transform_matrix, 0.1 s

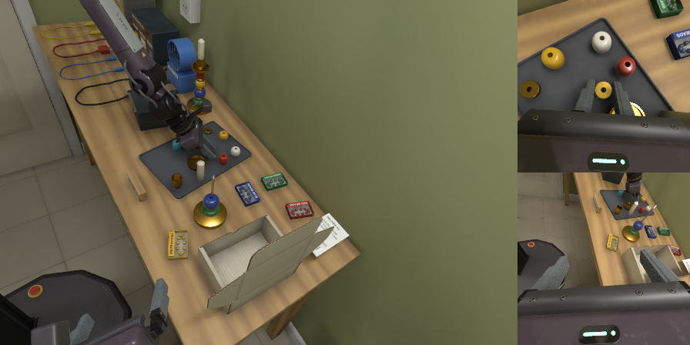R 354 -191 211, 10 82 -57, 91 16 38, 110. L 556 302 22, 61 -6 -79, -10 -99 0, 27. Base. Camera 434 -366 713, 27 61 -74, 96 -22 17
right matrix: -0.400 0.912 0.097 0.354 0.553 0.156 0.819 -0.191 0.731 0.381 -0.566 0.211; gripper: 0.110
left matrix: 0.787 -0.101 0.609 0.556 -0.080 -0.995 -0.061 0.302 0.612 -0.001 -0.791 0.022; gripper: 0.027
base: 0.000 0.000 0.000

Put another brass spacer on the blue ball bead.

right matrix: -0.399 0.912 0.096 0.354 0.554 0.156 0.818 -0.191 0.731 0.380 -0.567 0.211
left matrix: 0.786 -0.101 0.609 0.556 -0.080 -0.995 -0.061 0.302 0.612 0.000 -0.791 0.023; gripper: 0.021
